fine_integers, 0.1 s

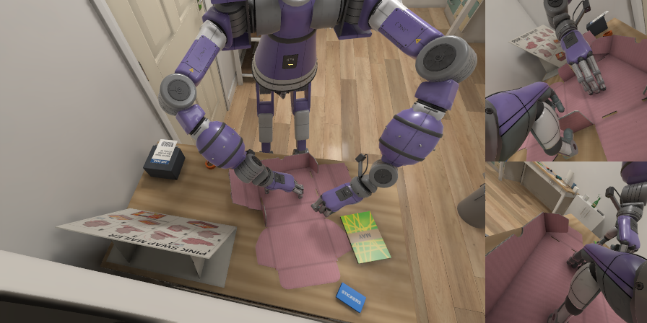R 441 -57 15, 2 2 -100, 2 100 2, 96, tips 15 -9 122, 21 106 124, 4 107 125, -12 107 121. L 524 77 40, 6 -11 -99, -28 95 -12, 22, tips 17 -21 107, 16 -73 108, 6 -44 74, -10 -40 66. Base. Camera 813 -128 828, -53 -8 -84, 1 99 -10
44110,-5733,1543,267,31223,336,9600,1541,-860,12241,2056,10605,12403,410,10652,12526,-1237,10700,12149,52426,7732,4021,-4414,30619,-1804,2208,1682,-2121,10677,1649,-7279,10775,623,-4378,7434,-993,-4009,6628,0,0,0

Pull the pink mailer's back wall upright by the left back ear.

43764,-6223,-332,207,31453,-678,8525,1390,-785,12246,2040,10626,12416,303,9823,12900,-1235,10715,12145,52386,8689,3009,-2433,31270,-265,2226,1683,-2101,10684,1674,-7311,10818,625,-4354,7454,-991,-4009,6637,0,-3,-3
